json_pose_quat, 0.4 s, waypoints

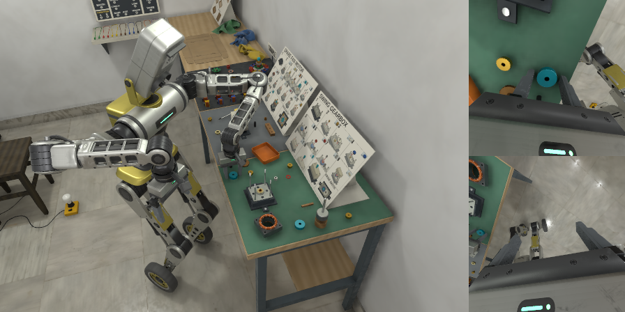R 380 -309 293, 0 0 -100, 0 -100 0, 110. L 323 108 16, 0 0 -100, -70 -71 0, 50. Base. Camera 890 -758 1055, -40 63 -67, 86 50 -5
{"right": {"position": [0.380, -0.309, 0.293], "rotation": [0.000, 1.000, 0.000, 0.000], "gripper": 0.110}, "left": {"position": [0.323, 0.108, 0.016], "rotation": [0.000, -0.925, 0.380, 0.003], "gripper": 0.050}, "base": [0.000, 0.000, 0.000]}

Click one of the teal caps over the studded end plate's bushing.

{"left": {"rotation": [0.000, -0.925, 0.379, 0.002], "gripper": 0.010}}
